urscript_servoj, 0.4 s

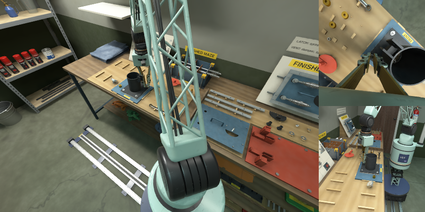R joints 41 36 114 -3 34 -161, 534 -451 60, -6 1 -100, 84 54 -4, 11. Torso joints 105. Base. Camera 23 145 678, 37 -56 -74, -83 -55 0
servoj([0.7149, 0.6247, 1.9830, -0.0514, 0.5870, -2.8164])
rq_move(238)
set_torso([0.105])
set_base([0.000, 0.000, 0.0000])

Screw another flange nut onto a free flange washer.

servoj([0.7189, 0.6187, 1.9898, -0.0452, 0.5803, -2.8251])
rq_move(255)
set_base([0.000, 0.000, 0.0002])
